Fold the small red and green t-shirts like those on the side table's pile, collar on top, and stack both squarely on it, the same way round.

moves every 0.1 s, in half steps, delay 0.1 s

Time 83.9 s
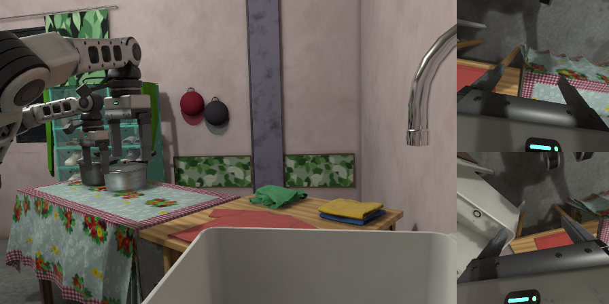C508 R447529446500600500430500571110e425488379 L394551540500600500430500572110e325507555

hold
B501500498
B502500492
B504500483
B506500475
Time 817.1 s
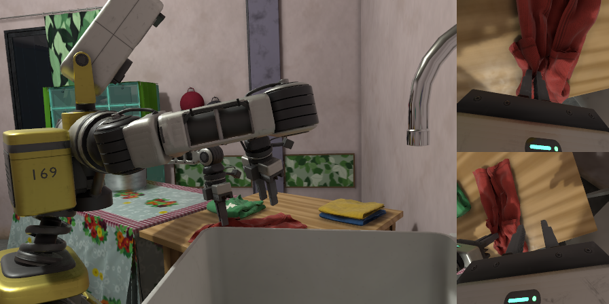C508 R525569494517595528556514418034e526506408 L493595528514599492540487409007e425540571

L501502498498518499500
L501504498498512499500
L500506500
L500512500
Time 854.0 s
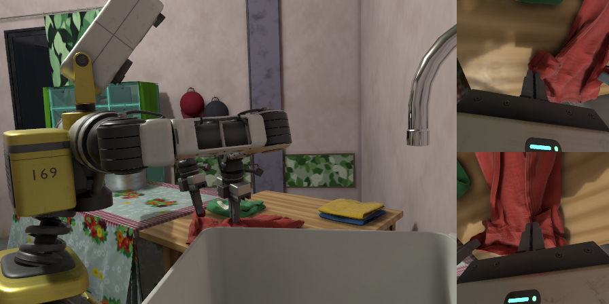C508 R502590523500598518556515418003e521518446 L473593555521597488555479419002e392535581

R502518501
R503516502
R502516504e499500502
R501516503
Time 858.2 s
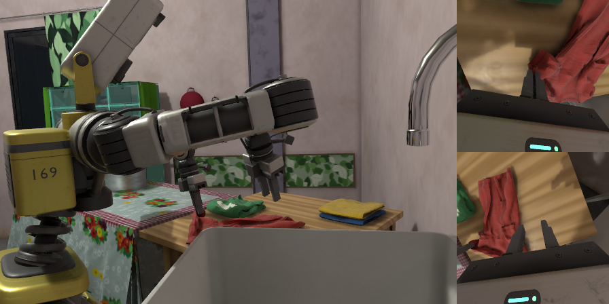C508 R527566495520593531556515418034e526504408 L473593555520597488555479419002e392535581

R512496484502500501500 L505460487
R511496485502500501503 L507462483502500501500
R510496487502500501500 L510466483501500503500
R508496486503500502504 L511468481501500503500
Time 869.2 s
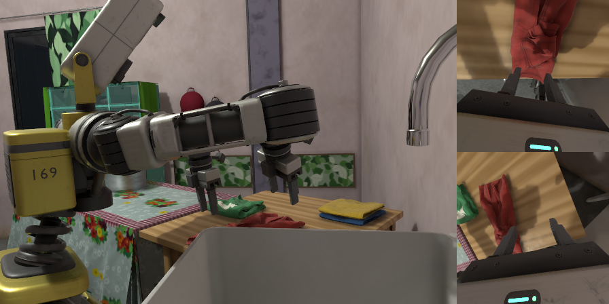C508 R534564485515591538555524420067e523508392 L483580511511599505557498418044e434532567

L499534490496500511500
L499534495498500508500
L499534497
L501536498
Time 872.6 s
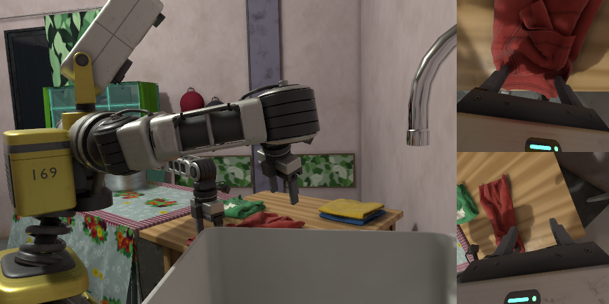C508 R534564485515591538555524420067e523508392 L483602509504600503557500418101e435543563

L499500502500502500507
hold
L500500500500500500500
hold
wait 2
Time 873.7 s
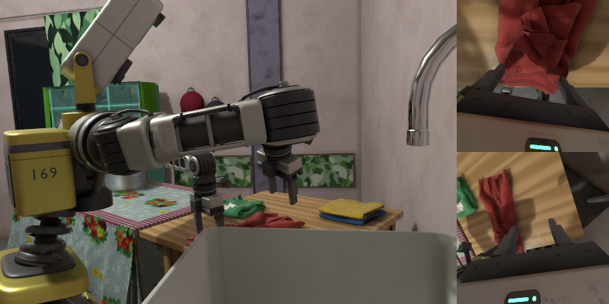C508 R533564485511592538560525424063e523508392 L483597509504600503556500417108e435541564

R486506496498482503500 L500466500
R486506496496480502496 L500476500500498500495
R486506496497476498500 L500486500497486501500
R485506498499472495500 L499494502496472500493
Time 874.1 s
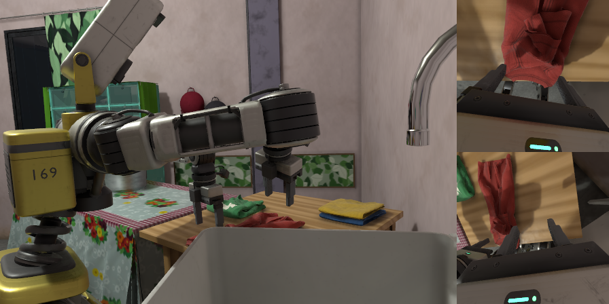C508 R530565484504593538570524433059e523509392 L483590509504600503558500418103e436538564

R482508499500470493500e499498497 L499498502496466500500
R479508500500470493500 L497496501496466500495
R478508501500472493500 L496496502496466500500
R477510503500470493496 L496498502494466499494
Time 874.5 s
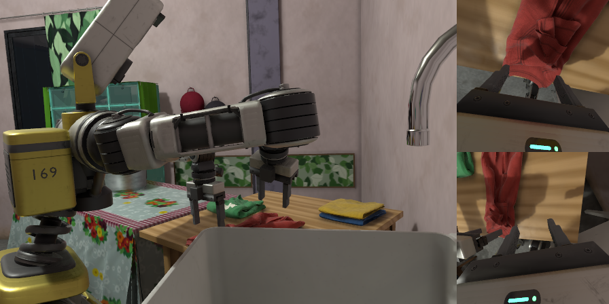C508 R526567484500593538585520450059e523509391 L482589510504600500576497435092e434539565

R476512502500470493500 L494498503494466499500e489500507
R475514504499470495500 L494498503496466500495
R472514505499470495500 L493496505496466500500
R471514506500470493497 L493498505495466501494
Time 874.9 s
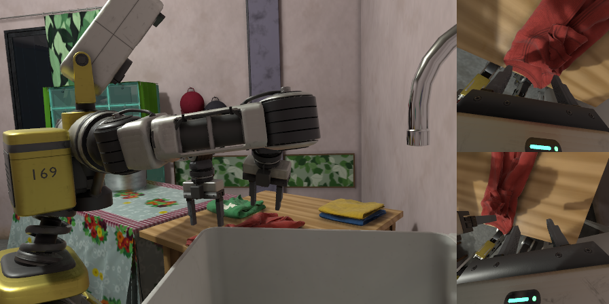C508 R521569485497593537594515471055e523510392 L481589510505600498590495457081e432539567

R471514506500470493500 L491498504495466501500
R468516507500470493500 L490498506496466500495
R465518508500470493500 L490498506496466500500
R465518508500472493497 L489500507496466500494
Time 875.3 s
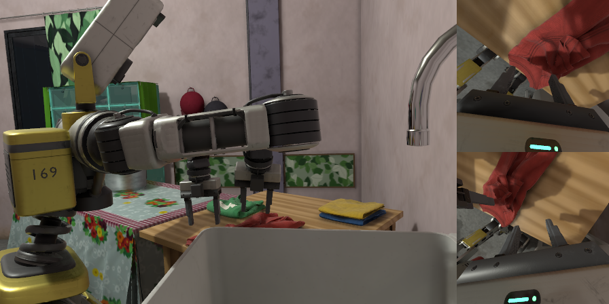C508 R514573486494593535599509493052e524512395 L479588512506600495598494482070e429541568

R465520508499472495500e505498524 L489498507496466500500
R462520510500470493500 L487498506494466499495
R461520512500470493500 L486500508494466499500
R461520512500470493496 L486500508496466500494
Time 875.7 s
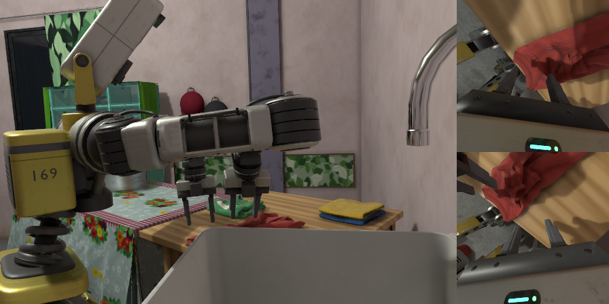C508 R506577488491594533599504515049e526512400 L476588513508599493599493509059e425543570

R459522511499470495500 L486498508496466500500
R456524512499470495500 L484500507496466500495
R455526513500470493500 L483500509495466501500
R454526515501470494497 L485500510495466501494
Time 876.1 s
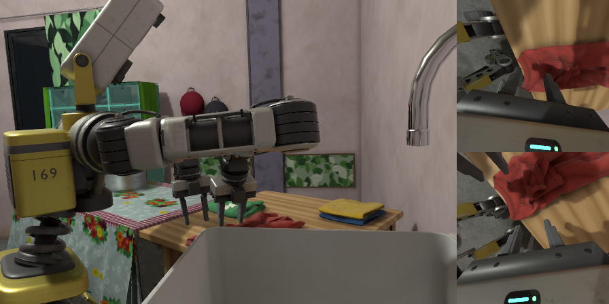C508 R495583491489595529592499540045e527514410 L473588515510599491593494537047e419545572

R454526515501470494500 L482500511496466500500
R455524513500472493500 L483500509496468500500
R470514508500484496500 L490500506497480501500
hold
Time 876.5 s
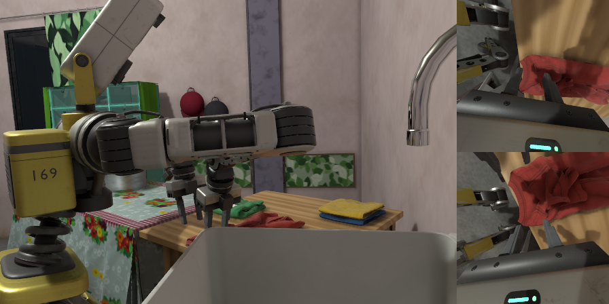C508 R487587494488595527583495556042e528516417 L470588517512599491583495556041e414546574

R500500500500500500500 L500500500500500500500
hold
R500502500500500500506 L498500499500500500503
R493508496500500496500 L495508497
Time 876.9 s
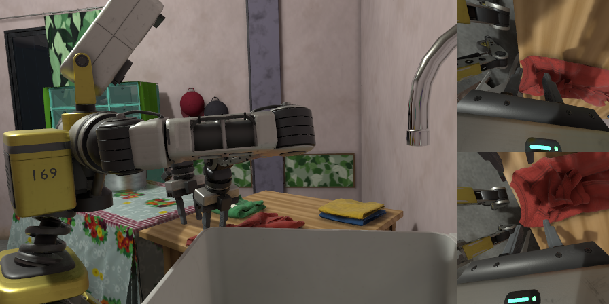C508 R487587494488595527583495556042e528516418 L470588517512599491582495557041e414546574

R485514489499500490509 L490514497498502499505
R484518488499502490500 L489518496
R485518489499502490505e499502518 L490518497499500497503
R489520491500500488500e498500524 L493520496e487504502
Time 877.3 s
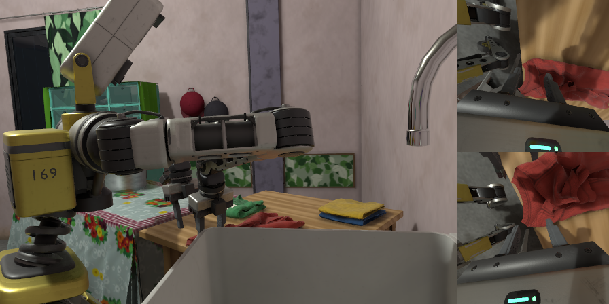C508 R484591492495596527582489556057e527517422 L467591516513599490582495556051e411548574

R493520496500500488500 L494520499498500499500
R497522498 L498522499
R498524499 L500524500
R500522500 L500522500
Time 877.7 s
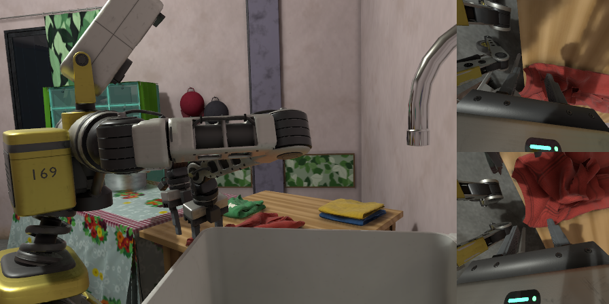C508 R483595491500596527582485556057e527518425 L467595516513598489582495556051e409548574

R500524500 L500522500
R500526500 L500524500
R500524500 L500524500
R500514500 L500514500
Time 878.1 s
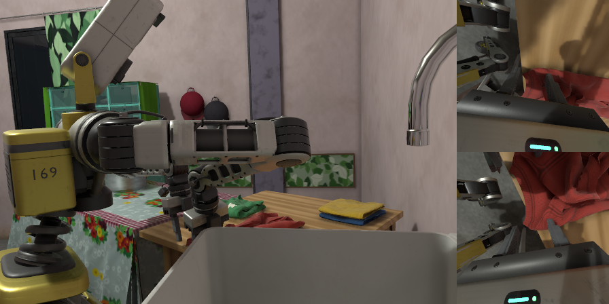C508 R483601491500596527582485556057e527522425 L467600516513598489582495556051e408550573

hold
L500500500
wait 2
R500502500 L500502500
R500504500
R500506500 L500504500
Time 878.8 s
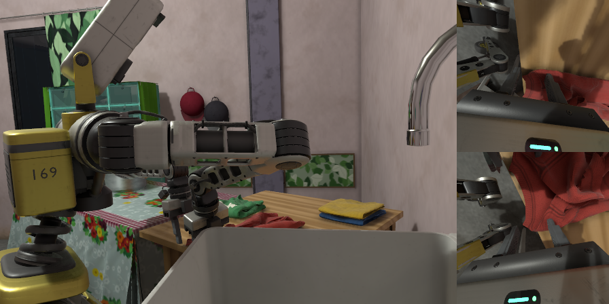C508 R483602491500596527582485556057e527523426 L467602516513598489582495556051e408551573

R500506500
R500506500
R500506500 L500502500
R500506500
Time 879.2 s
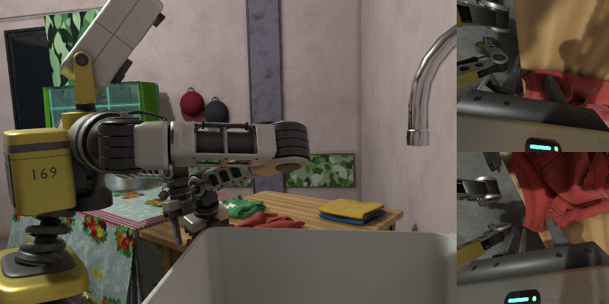C508 R483603491500596527582485556057e527524426 L467602516513598489582495556051e408551573

R500506500 L500504500
R500506500
R500506500
hold
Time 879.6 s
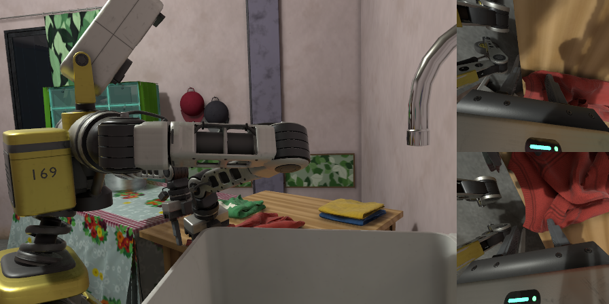C508 R483604492500596527582484556057e527525426 L467603516514598489582495556051e408552573

hold
L500502500
L497502498
R501506498499500502493 L495502497500500500494
L495502497
R498506499497500501490 L495502497499500502494
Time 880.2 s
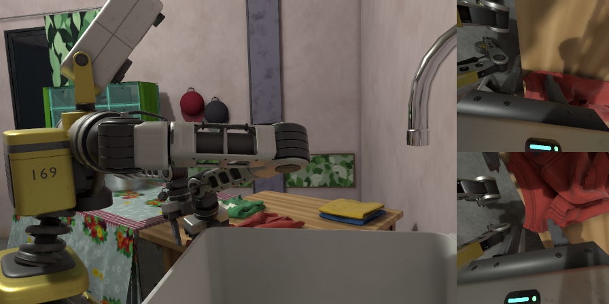C508 R483604492500596527582484556053e527525426 L466603516514598489582495556045e407552573

L495502497
R498508496499500502493 L495502497500500500494
L495504497
R498508496498500503492 L493504496499500502494
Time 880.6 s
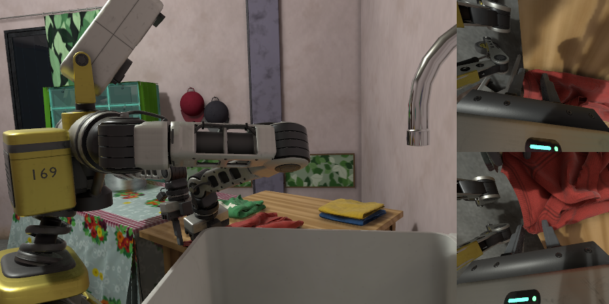C508 R483603492501596528581483556037e527525426 L465603515514598489582495556033e407552573

R498506496 L493504496499500502500
R498508496496502502492 L495506497499500502493
L495506497
R498508496496500502492 L493506496499500502494
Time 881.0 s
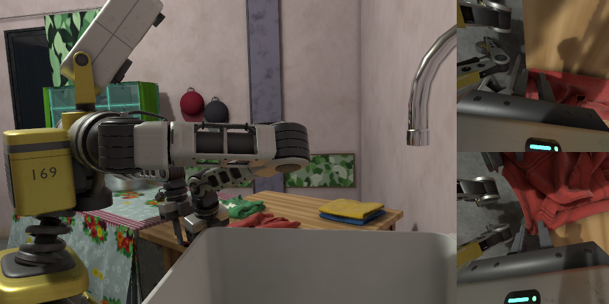C508 R483603492501596528581483556022e527524426 L464603514514598489582495556021e407552573

L491506495
R498508496498500503493 L493506496499500502492
R498508496499500502493 L495506497501500503492
R498508496
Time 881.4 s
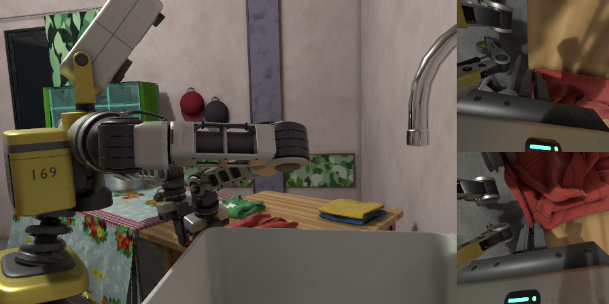C508 R483603492501596527581484556008e527524426 L463603514514598489582495557007e406552573

hold
R498506496
hold
hold
hold
hold
R499508497 L498506499
hold
hold
R498506496
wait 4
R499508497
hold
R499506497
hold
hold
hold
R499508497
hold
hold
R499506497
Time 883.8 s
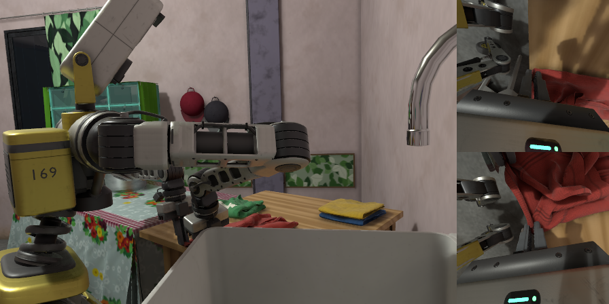C508 R483603492500596527581484556008e527524426 L463603514514598489582495557007e407553573

hold
hold
hold
R499508497
hold
hold
R499506497
hold
hold
hold
R499508497
hold
hold
R499506497
hold
hold
hold
R499508497
hold
hold
hold
R499506497
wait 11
R498504499496500502500 L499504502500500500500
R498500499 L499500502501500498500
R501492498496500502500 L502492501
R503484499498500503500 L505484503501502498500
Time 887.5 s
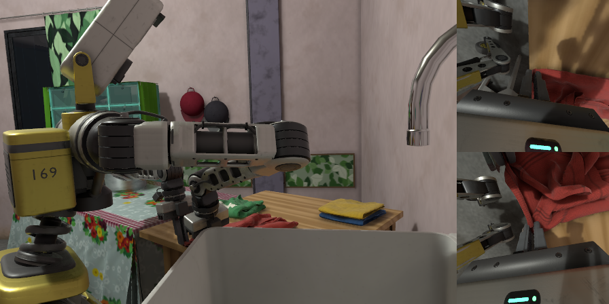C508 R483602491500597526582485556007e527524426 L463602514514598490582494557006e407552573

R503476502498500503495 L506476506502502497495
R501472503498500503500 L508472507502500497500
R503468502 L508468507502500497500
R504468500497502501500 L508468507
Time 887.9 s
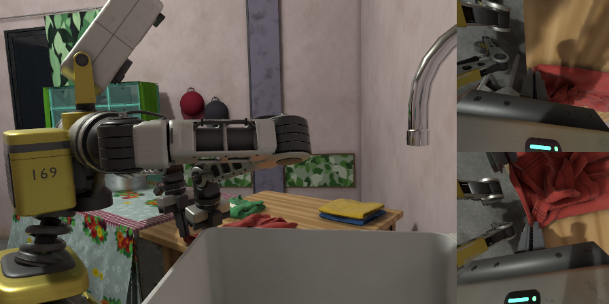C508 R483597492497597525582488556004e527521425 L464597515516598491582492556004e407550573

R502480501 L504480505501500498500
R500494500499500502500
hold
hold
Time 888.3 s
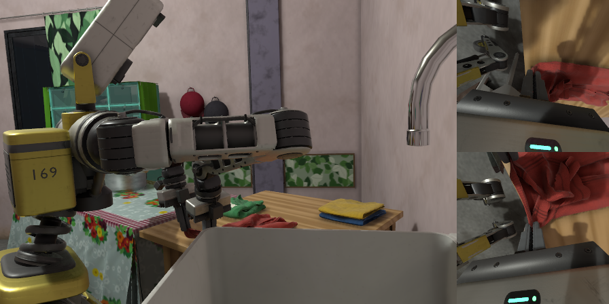C508 R484593492497597524582489556004e527518424 L465593515517598491582490556004e408549574

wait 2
R500492500501500498500 L502492501501500498500
R502484501502500497500 L502484501
R503478502502500497500 L503478502502500497500
R505476503502500497500 L505476503502500497500
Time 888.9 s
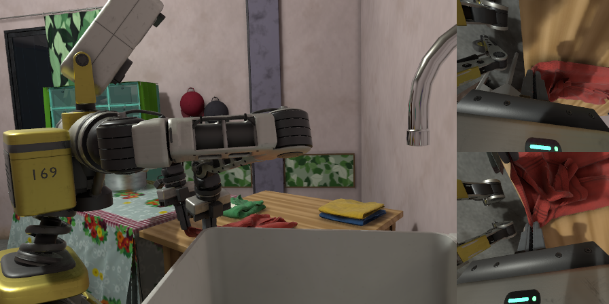C508 R484592492498597524582488556004e527517424 L465592516518598491582490556004e409548574

R506474506502500497500 L506474506502500497500
R509472508502500497500 L508472507505500496500
R513470510502500497500e499474497 L513470510505500496500
R516470512503500495500 L516468512503500495500
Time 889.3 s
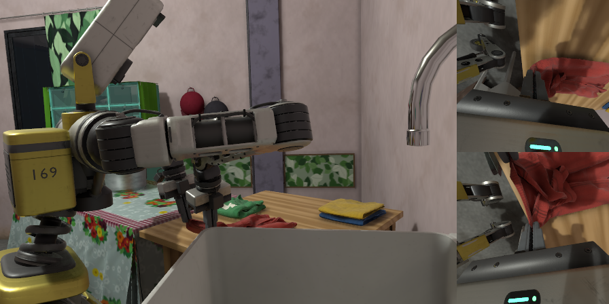C508 R485586493500597526582485556004e527514423 L467586517521598494582486556004e410545575

R520470514503500495500 L522468515503500495500
R523470516503500495500 L524470518503500495500
R529468521505500496500 L529470521503500495500
R533470523506500494500 L534472524506500494500
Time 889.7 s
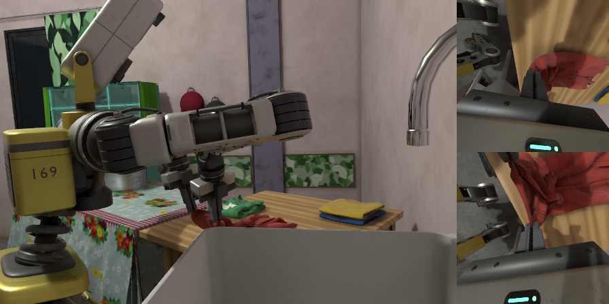C508 R489579496503596528581481555004e527509423 L471579520524597496581482555004e412542576

R538472526504500493500 L540472527506500494500
R541474528504500493500 L540474530504500493500
R544478532503500495500 L546478533504500493500
R547482534504500493500 L549482535504500493500
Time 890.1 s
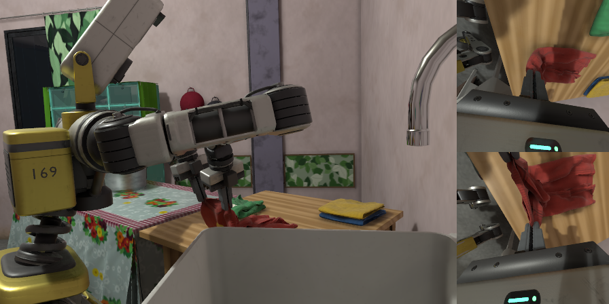C508 R497573502507595531580476555004e526506422 L479573526528596499581477555004e414538576

R549486535506500494500 L551486536504500493500
R551490536506500494500e498496508 L551490539504500493500
R551496536504500493500e497500517 L553496540507500492500
R551500536504500493500e498506520 L551500539507500492500
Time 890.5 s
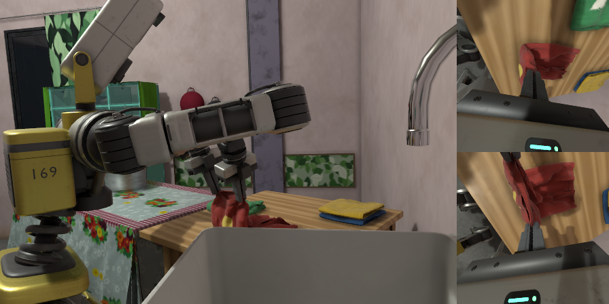C508 R508570509511593534579471554004e526506424 L490570533533595501579472554004e417536576

R551506536506500494500e499508518 L551506536504500493500
R549512535506500494500 L549512535504500493500
R545516530504500493500 L546516536506500494500
R541518528504500493500 L544518532506500494500
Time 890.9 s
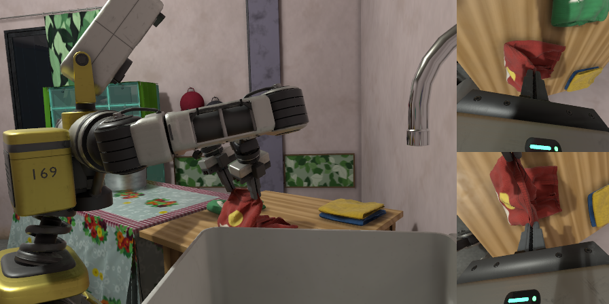C508 R519571517515592536578466553004e526507427 L501571541537593504578466553004e420536574

R540520527504500493500 L540520527504500493500
R534526524506500494500 L533524526504500493500
R529526521506500494500 L530528524504500493500
R527528518503502495500 L526528519504500493500
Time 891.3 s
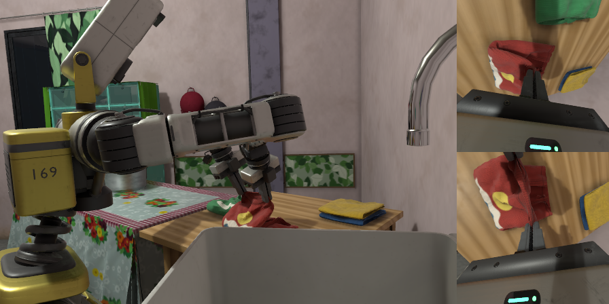C508 R527576523519590539576461552004e526511431 L510576548541591507577462552003e423538573

R522528515503500495500 L522528515504498493500
R515528513503500495500 L518528513
R515528511503500495500 L515528511503500495500
R511528509503500495500 L511528509503500495500
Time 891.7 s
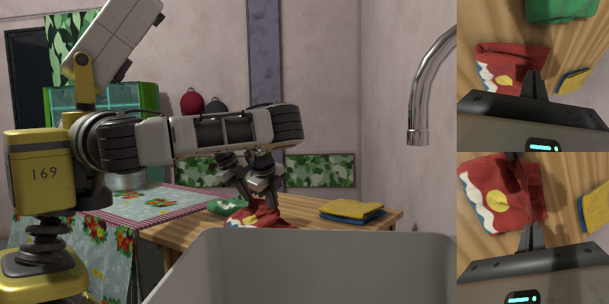C508 R532582526522588541575458551004e525515434 L515582551545589510575457551003e423541571

R507526504503500495500 L506526506505500496500
R505522503505500496500 L505522503
R503522502 L503522502502500497500
R502518501501500498500 L502520501502500497500
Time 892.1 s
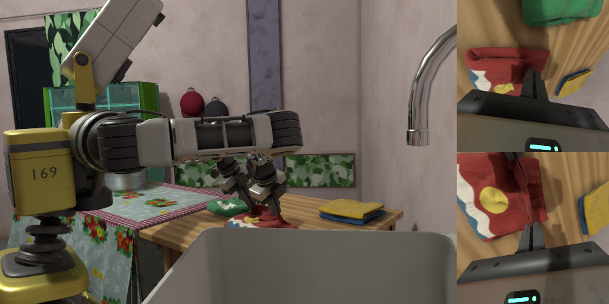C508 R534588528525587543573454550004e525519435 L517588553547588512574454550003e423544570

R500510500501500498500
R500504500 L500502500
hold
hold
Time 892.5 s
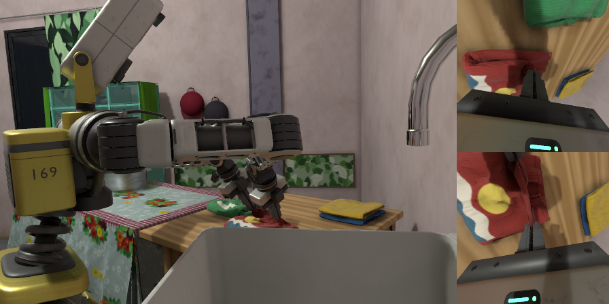C508 R534590528526586544573453550004e525520435 L517590553548587512573452549003e423545570

hold
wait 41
R506502506502500497500 L505502507502500497500
R512504511503500495500 L511504513503500495500
R515506513504500493500 L513506514503500495500
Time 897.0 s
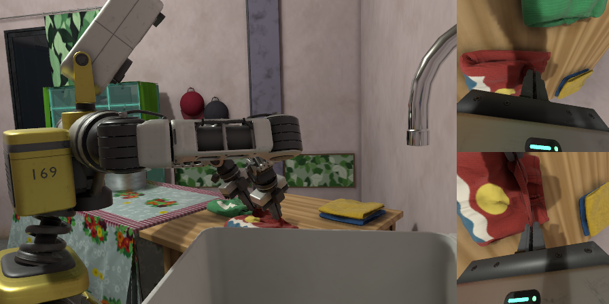C508 R535590529527586544572452549004e525520436 L518590554549586513572451549003e423545570

R514504512503500495510 L514504512503500495510
R512504511503500495504 L512504511505500496505
R509502512505500496506 L510504510505500496500
R508502509 L508504509503500495506
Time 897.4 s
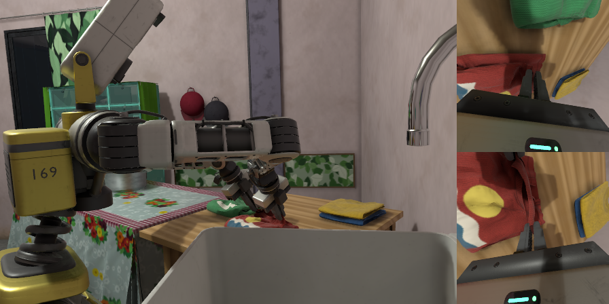C508 R538591531530583546571448548006e524522438 L521591556552584515571448548007e423546570

R507502508502500497511 L507502508502500497512e501496503
R507504508503500495500e498498508 L508502509502500497500
R509504508 L511502509503500495500
R513504510502500497500 L511506509
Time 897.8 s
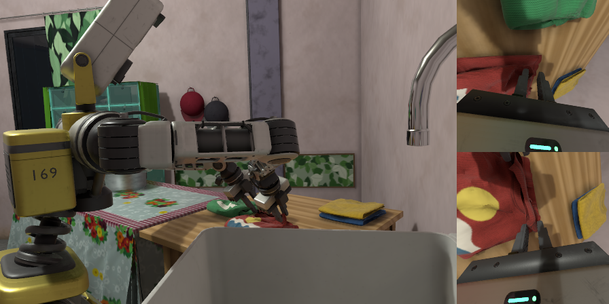C508 R540592533532582548569445547019e524522439 L523592558555582517569445547019e423545570

R512508511502500497500 L511508509502500497500
R515510511502500497500 L512510511
R515510511502500497500 L515510511502500497500
R515510511 L516510512
